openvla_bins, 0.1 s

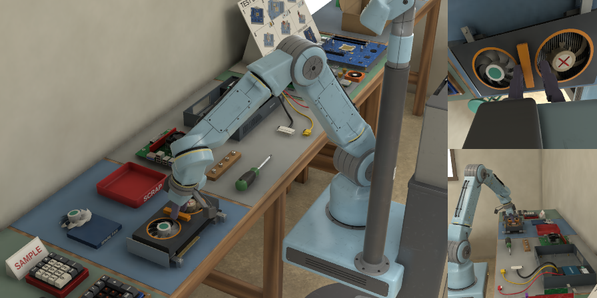R -115 153 1575, -23 74 63, 52 -45 73, 26. Camera 1017, -2 -85 -52

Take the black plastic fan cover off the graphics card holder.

128 128 128 128 128 128 2
